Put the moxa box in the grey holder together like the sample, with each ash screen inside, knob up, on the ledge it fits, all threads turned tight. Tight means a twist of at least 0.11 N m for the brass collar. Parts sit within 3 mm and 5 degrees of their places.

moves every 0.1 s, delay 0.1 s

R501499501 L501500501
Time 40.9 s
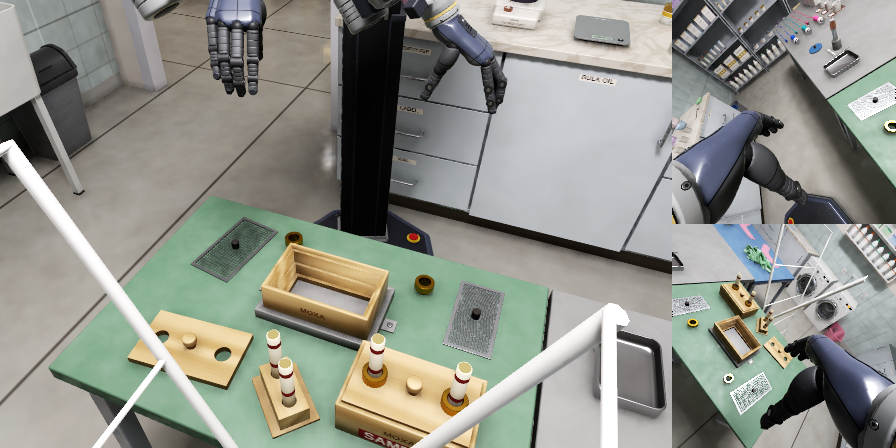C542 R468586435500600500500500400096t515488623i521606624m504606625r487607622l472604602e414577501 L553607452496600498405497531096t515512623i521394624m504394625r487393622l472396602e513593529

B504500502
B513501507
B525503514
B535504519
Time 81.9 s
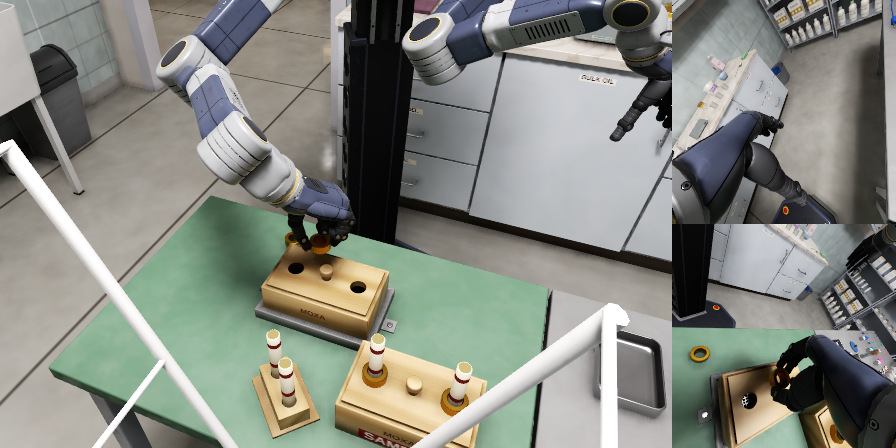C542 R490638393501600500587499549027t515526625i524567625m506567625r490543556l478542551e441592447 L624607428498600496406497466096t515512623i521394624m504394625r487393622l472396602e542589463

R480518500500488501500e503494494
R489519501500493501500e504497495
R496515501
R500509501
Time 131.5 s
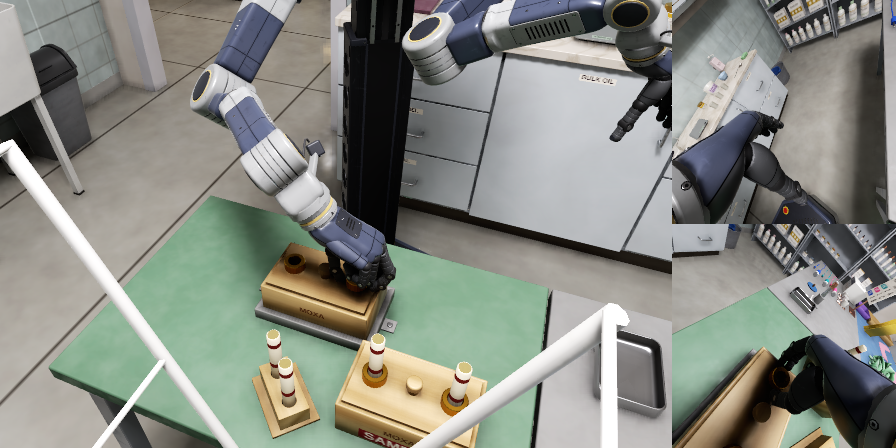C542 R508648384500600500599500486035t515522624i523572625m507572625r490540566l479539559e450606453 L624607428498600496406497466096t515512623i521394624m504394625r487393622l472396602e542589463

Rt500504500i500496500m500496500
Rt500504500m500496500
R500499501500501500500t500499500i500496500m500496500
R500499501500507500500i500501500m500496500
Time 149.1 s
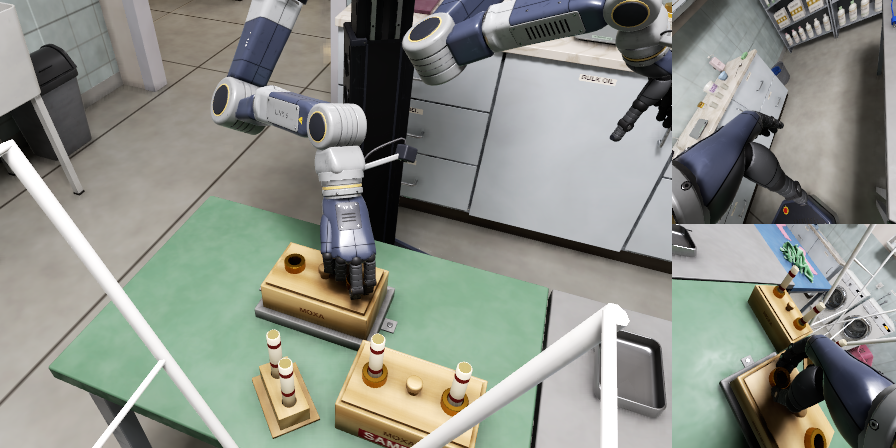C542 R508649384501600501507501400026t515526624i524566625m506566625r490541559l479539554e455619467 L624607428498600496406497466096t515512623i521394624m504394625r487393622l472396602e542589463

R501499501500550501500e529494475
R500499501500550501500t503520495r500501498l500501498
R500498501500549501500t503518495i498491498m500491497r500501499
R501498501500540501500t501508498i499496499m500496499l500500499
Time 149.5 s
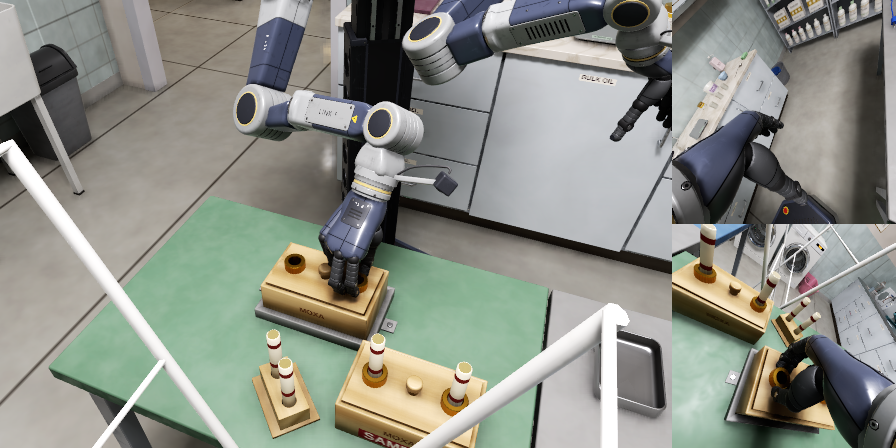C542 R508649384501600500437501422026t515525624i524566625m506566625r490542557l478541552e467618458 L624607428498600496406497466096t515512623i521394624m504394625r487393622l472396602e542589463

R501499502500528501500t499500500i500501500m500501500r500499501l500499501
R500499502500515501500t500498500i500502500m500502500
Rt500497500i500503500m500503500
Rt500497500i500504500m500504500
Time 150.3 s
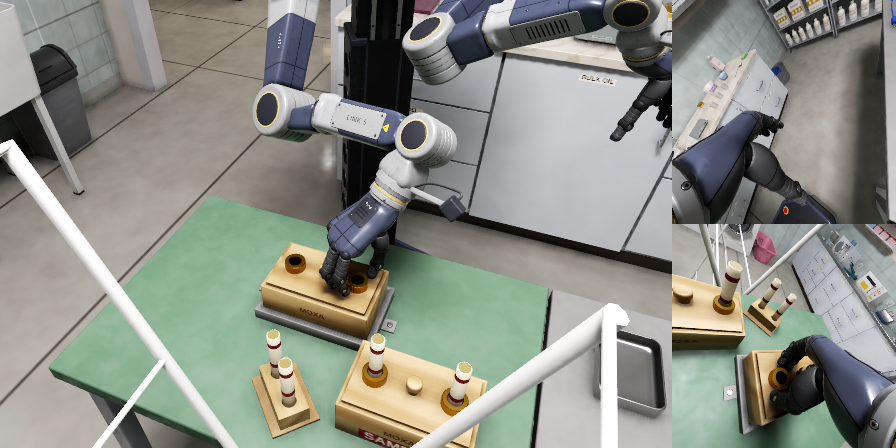C542 R509648384500600500414500449040t514519624i524574625m506574626r490540561l478539555e477614451 L624607428498600496406497466096t515512623i521394624m504394625r487393622l472396602e542589463

R500499501500490500500r500500502e491501502
R500499501500480499500r500500502l500500502
R500500501500466499500r500500502
R500500501500455500500r500500502l500500502e469512524
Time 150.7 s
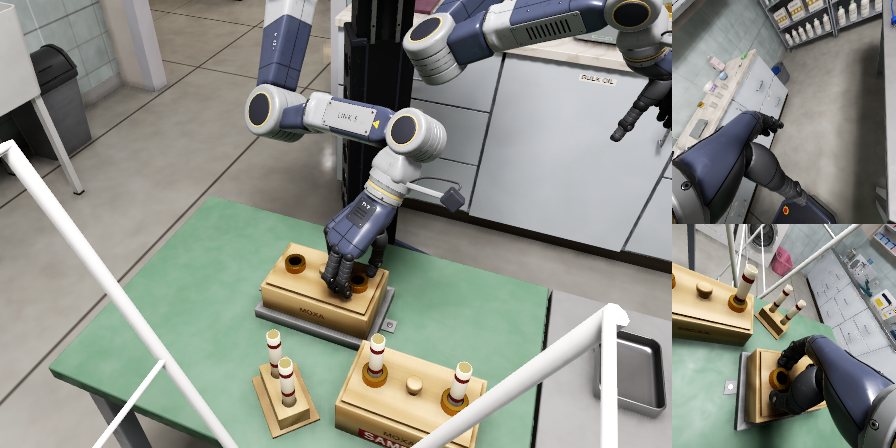C542 R509649383500600501433501425041t515519624i524575625m507574626r490540563l478539558e470617456 L625607428498600496406497466096t515512623i521394624m504394625r487393622l472396602e542589463

R500499502500451500500r500500502
R500499502500451500500r500500502e470506524
R501499501499451499500
R501499501499450499500
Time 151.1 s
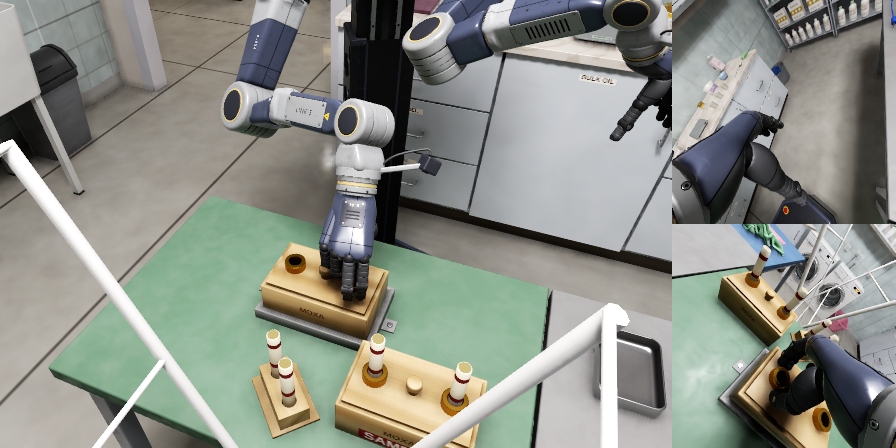C542 R509648384499600501492501400041t515519624i524575625m507574626r490540565l478539559e460619464 L624607428498600496406497466096t515512623i521394624m504394625r487393622l472396602e542589462

R500499501500450500500e472489502
R499499500500451500500
R499500500500451499500
R500500500500451499500
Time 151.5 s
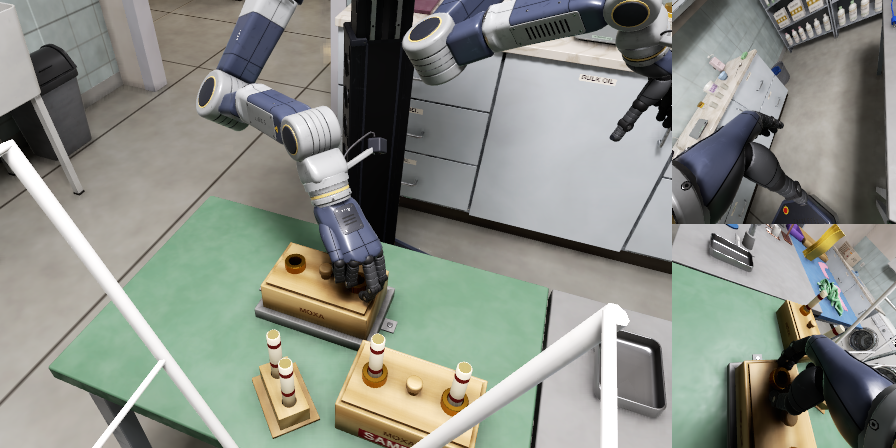C542 R509649384499600500569501427041t515519624i524575625m507574625r490540566l478539560e447613464 L624607428498600496406497466096t515512623i521394624m504394625r487393622l472396602e542589462

R500499501501451499500
R501499501501455499500t500505500i500495500m500495500
R501499501500467499500
R501499501500480500500t500505500m500495500
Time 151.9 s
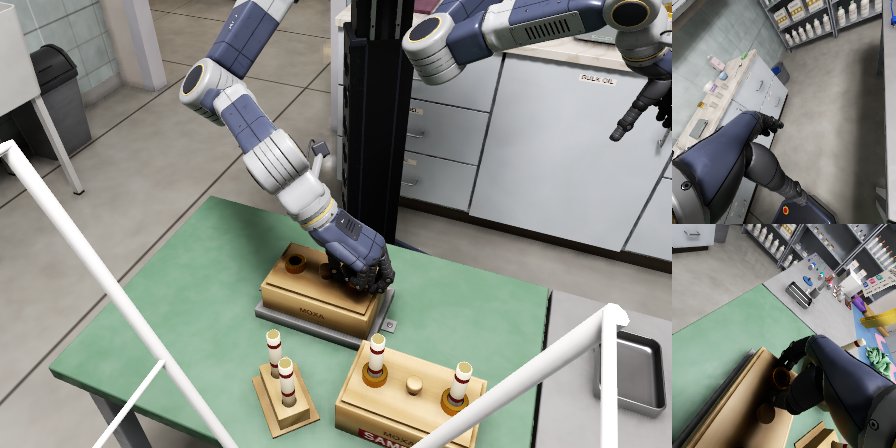C542 R508649384500600500597500478037t515521624i524572625m506572625r490540566l478539560e446606455 L624607428498600496406497466096t515512623i521394624m504394625r487393622l472396602e542589462

R501498501500491500500t500504500i500495500m500495500
Rt500504500i500495500m500495500
Rt500499500m500495500
R500500501500503500500t500502499i499499500m500498499
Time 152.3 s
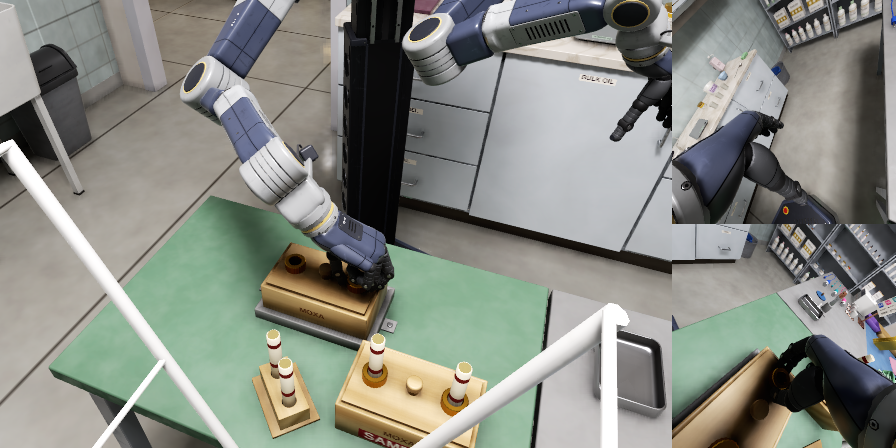C542 R509648384500600500600500490029t515524625i524567625m506567626r490540566l478539560e448603451 L624607428498600496406497466096t515512623i521394624m504394625r487393622l472396602e542589463

R500500501500511500500t500511498i499496499m500495498r500500499l501500499
R500500502500521500500t501519495i499494498m499493497r500500497l501500497e493508514
R500500502500535501500t502522494i499491497m499491496
R500500501500545501500r500500497
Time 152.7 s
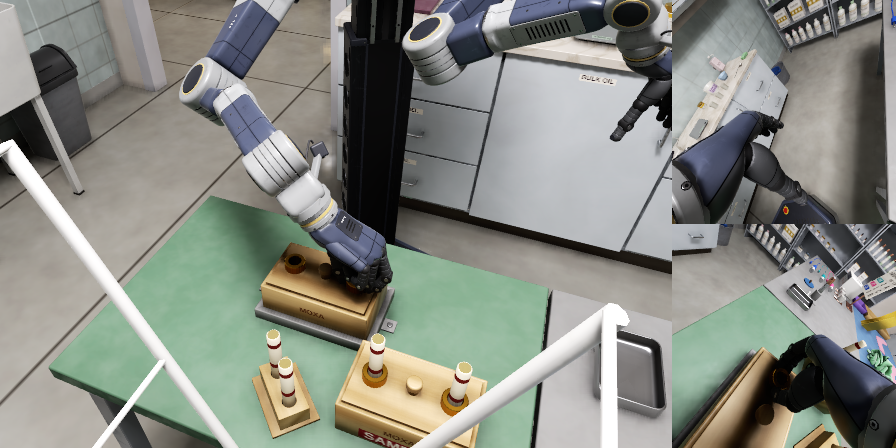C542 R508649384500600501591501459026t515526624i524567625m506567625r490540563l479539557e445607457 L624607428498600496406497466096t515512623i521394624m504394625r487393622l472396602e542589463

R501499501500549500500i498490497m500489496r500500497l501501497
R501499501499550500500i498490498
R501499501499550500500r500500497
R501499501500549500500r500501497l500500498
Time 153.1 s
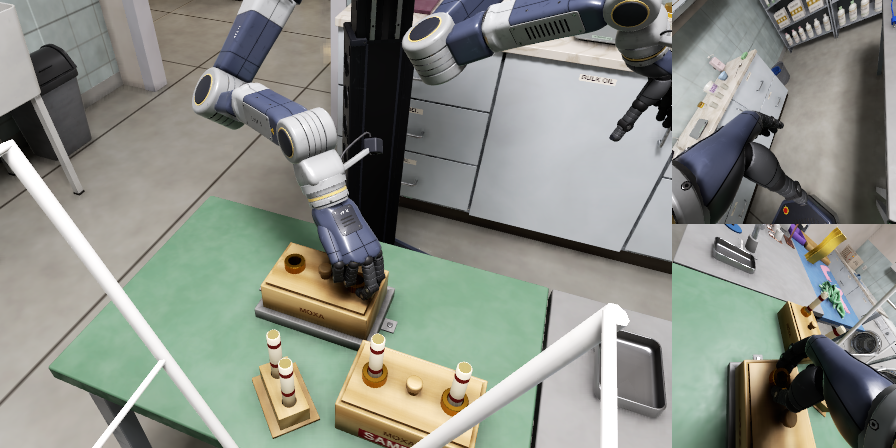C542 R509649384500600500540500408026t515526624i524566625m506566625r490540560l479540554e450617467 L624607428498600496406497466096t515512623i521394624m504394625r487393622l472396602e542589463

R501499501500549501500e526508493
R501499501500550501500r500501498l500500498
R501499501500550501500
R500499501500550501500r499501498l500501499e531492471
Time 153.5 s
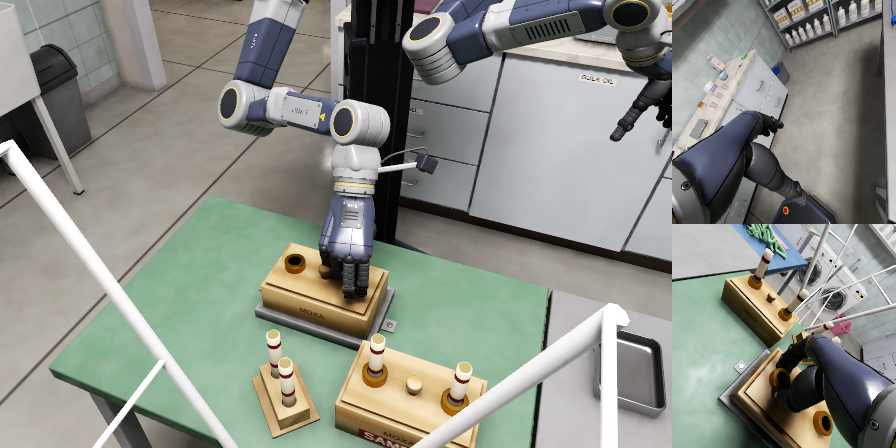C542 R509649383501600500468500405026t513526624i524566625m506567625r491541558l479540552e462619462 L624607428498600496406497466096t515512623i521394624m504394625r487393622l472396602e542589463

R500499502501550501500
R500499502501545501500t504512498i499495499m500493498r500501499
R500499502500533501500t502502500i500499500m500499500r501500501l500499500
R501499502500520500500t504499500i500502500m499501500r501499501
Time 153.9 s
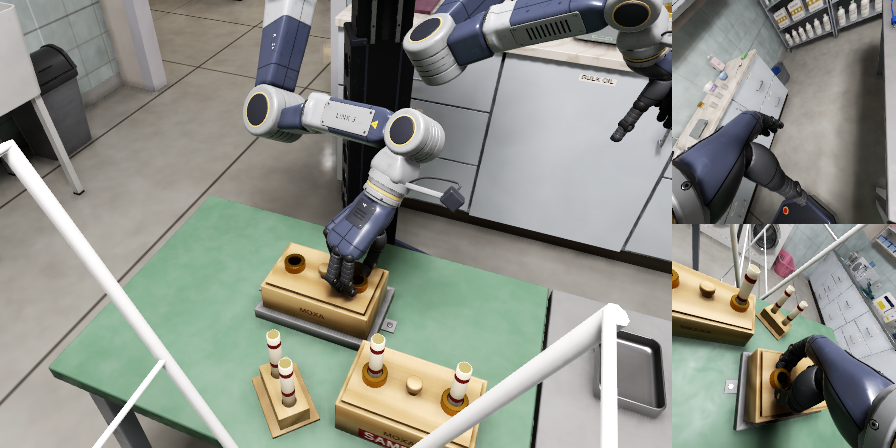C542 R508649383500600500418500443027t509525624i524566626m507567626r490542557l478541552e475615452 L625607428498600496406497466096t515512623i521394624m504394625r487393622l472396602e542589463

R501499502500509500500t504497500i500503500m499503500
R500500502500503500500t503497500i499504500m500503500
Rt501494500i499507500m500506500r500500501l501500501
R500499501501497500500t502496500r500499503l500500503
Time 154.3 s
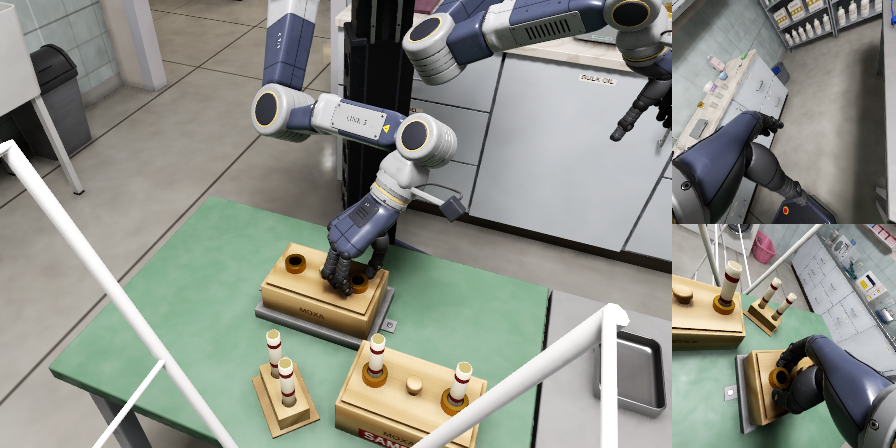C542 R509649384500600500413500450035t513522624i524571626m506571626r491541558l478540552e477614451 L624607428498600496406497466096t515512623i521394624m504394625r487393622l472396602e542589463

R500499501501490500500m500505499r499500505
R500500501500482500500r499500504l500499505e485504507
R500500501499473500500r499499503
R500499501500468499500m500500501r500500502l501500504
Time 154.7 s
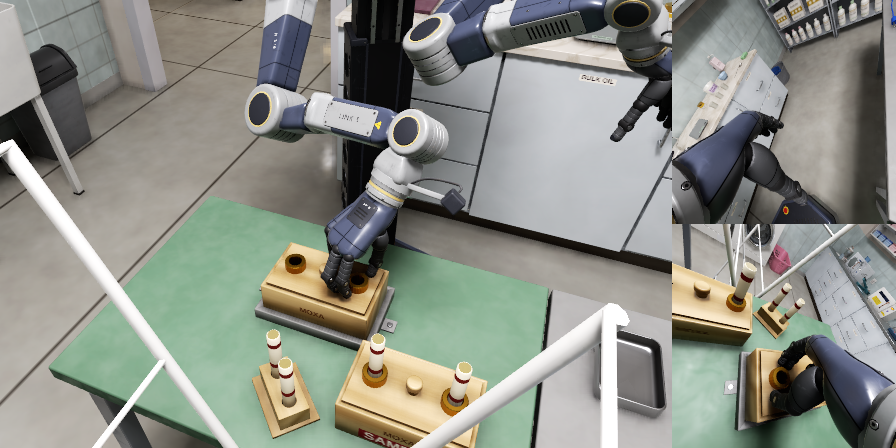C542 R509649384500600500429500429042t514519624i523575626m506576625r490540563l478539557e471616454 L625607428498600496406497466096t515512623i521394624m504394625r487393622l472396602e542589463

R500499501500467500500m500499501r500500502l501500502
R500499501500469500500t501504501i500494500m500496501r500501503l500500502e479505516
R500499501500475500500m500494500l500500501
R500499501499483500500t501504500i500494499m500494499
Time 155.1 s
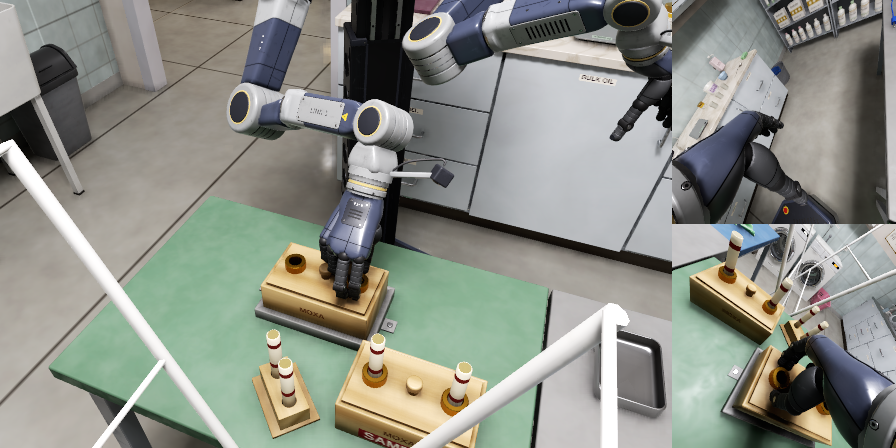C542 R509648384500600501467500406035t515521625i523571626m506572626r490540566l479539560e462618461 L624607428498600496406497466096t515512623i521394624m504394625r487393622l472396602e542589463

R501500501499491499500t500505500i500494500m500494500
Rt500505500i500495500m500494500
R500499501500500500500t499500500i500501500m500499500
R500499501500504500500t500506498i500498499m500497498r500500499l500500499
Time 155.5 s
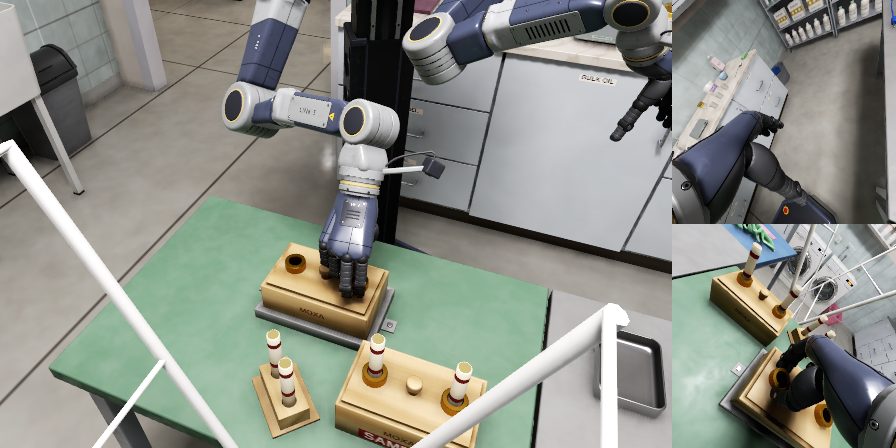C542 R509648383500600500475500403029t515524625i524567626m506568626r490540566l479539560e461619463 L624607428498600496406497466096t515512623i521394624m504394625r487393622l472396602e542589463

R500500501500511500500t501514496i499494498m500494497r500500497l500500497
R500500501500518500500t502520494i499490497m500491496l501500497
R500499501500526500500r500500497
R500499501500532500500t504519495i499491497m499489496r500500497l501501497e520491479
